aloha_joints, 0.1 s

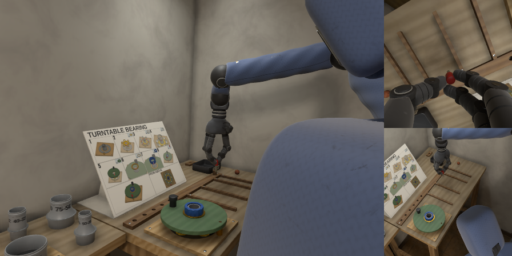R joints 129 21 -123 94 -71 35 58, 809 -98 131, 0 0 -100, -17 99 0, 1, tips 0 -13 176, 15 18 178, -15 2 174. Torso joints 491. Base. Camera -158 345 417, 94 -32 -15, -32 -95 4
[2.252, 0.368, -2.143, 1.632, -1.235, 0.602, 1.018, 0.01, 0.000, -0.013, 0.176, 0.015, 0.018, 0.178, -0.015, 0.002, 0.174, 0.491, 0.000, 0.000, 0.000]

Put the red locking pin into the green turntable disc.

[2.267, 0.401, -2.082, 1.772, -1.224, 0.589, 1.145, 0.00, 0.000, -0.005, 0.173, 0.015, 0.006, 0.174, -0.015, 0.002, 0.174, 0.491, 0.000, 0.000, 0.000]
